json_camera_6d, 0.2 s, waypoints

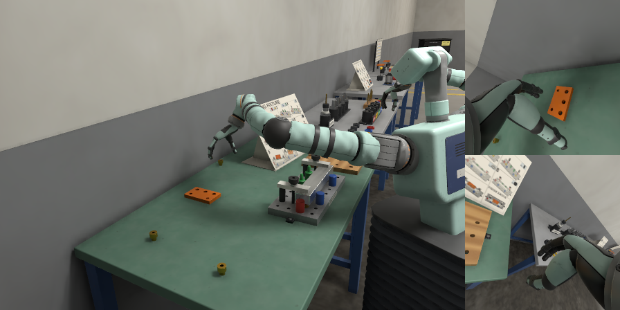R 726 -221 1568, 4 94 35, -33 -32 89, 40, tips 13 13 104, 20 66 105, 5 66 105. L -36 -5 1271, 4 94 35, 91 -18 38, 81, tips 13 10 103, 20 -89 104, 6 -89 105. Base. Camera 589, -4 -94 -34
{"right": {"position": [0.726, -0.221, 1.568], "rotation": [-0.942, 0.151, -0.300, -0.334, -0.319, 0.887], "gripper": 0.040, "thumb": [0.013, 0.013, 0.104], "index": [0.020, 0.066, 0.105], "middle": [0.005, 0.066, 0.105]}, "left": {"position": [-0.036, -0.005, 1.271], "rotation": [-0.416, -0.300, 0.858, 0.908, -0.179, 0.378], "gripper": 0.081, "thumb": [0.013, 0.010, 0.103], "index": [0.020, -0.089, 0.104], "middle": [0.006, -0.089, 0.105]}, "base": [0.000, 0.000, 0.000]}

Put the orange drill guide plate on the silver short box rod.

{"right": {"position": [0.726, -0.221, 1.568], "rotation": [-0.942, 0.151, -0.300, -0.334, -0.319, 0.887], "gripper": 0.040, "thumb": [0.013, 0.013, 0.104], "index": [0.020, 0.066, 0.105], "middle": [0.005, 0.066, 0.105]}, "left": {"position": [-0.045, 0.008, 1.270], "rotation": [-0.444, -0.294, 0.847, 0.895, -0.188, 0.404], "gripper": 0.081, "thumb": [0.013, 0.010, 0.103], "index": [0.020, -0.090, 0.105], "middle": [0.006, -0.090, 0.105]}, "base": [0.000, 0.000, 0.000]}
